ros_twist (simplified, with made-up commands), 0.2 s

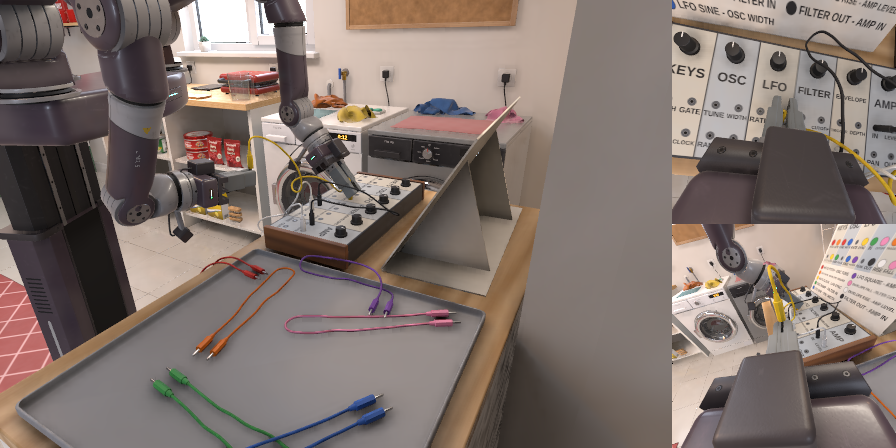R 353 -70 1023, 56 82 -10, 82 -57 -1, 2. L 529 119 933, 60 -25 -76, -38 -92 0, 10. Base. Camera 655 -825 1286, -16 89 -42, 99 16 -3

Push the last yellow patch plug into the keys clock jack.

right_twist: {linear: {x: 0.000, y: 0.000, z: 0.000}, angular: {x: 0.00, y: 0.00, z: 0.00}}
right_gripper: {position: 0.000}
left_twist: {linear: {x: -0.001, y: 0.000, z: 0.008}, angular: {x: 0.00, y: 0.00, z: 0.00}}
left_gripper: {position: 0.000}
cmd_vel: {linear: {x: 0.000, y: 0.000}, angular: {z: 0.00}}
